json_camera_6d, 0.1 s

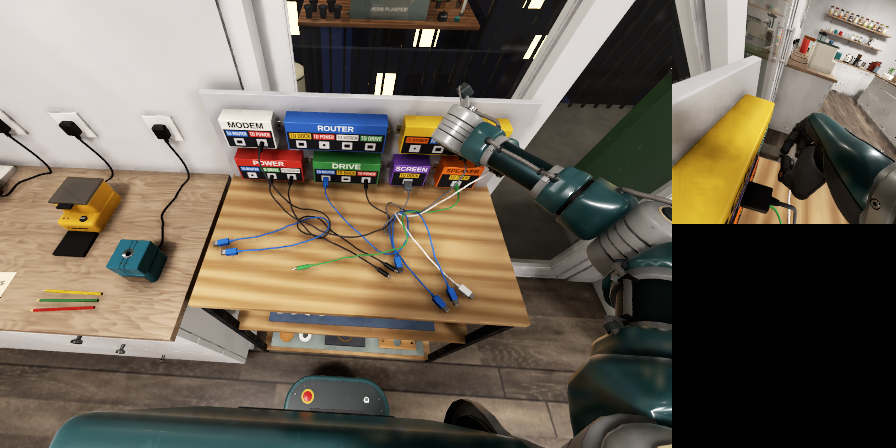R 379 -150 677, 25 20 95, 97 3 -26, 0, tips 13 38 107, 19 52 109, 7 45 62, -10 43 56, -22 42 51. Base. Head 3 57. Camera 666, 0 -54 -84
{"arm": {"position": [0.379, -0.150, 0.677], "rotation": [0.079, -0.979, 0.188, 0.965, 0.028, -0.259], "gripper": 0.000, "thumb": [0.013, 0.038, 0.107], "index": [0.019, 0.052, 0.109], "middle": [0.007, 0.045, 0.062], "ring": [-0.010, 0.043, 0.056], "little": [-0.022, 0.042, 0.051]}, "base": [0.000, 0.000, 0.000], "head": [0.050, 1.001]}

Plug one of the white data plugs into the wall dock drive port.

{"arm": {"position": [0.379, -0.154, 0.679], "rotation": [0.074, -0.981, 0.181, 0.967, 0.026, -0.254], "gripper": 0.000, "thumb": [0.020, 0.053, 0.097], "index": [0.022, 0.038, 0.099], "middle": [0.007, 0.045, 0.063], "ring": [-0.010, 0.043, 0.056], "little": [-0.022, 0.042, 0.050]}, "base": [0.000, 0.000, 0.001], "head": [0.048, 1.000]}
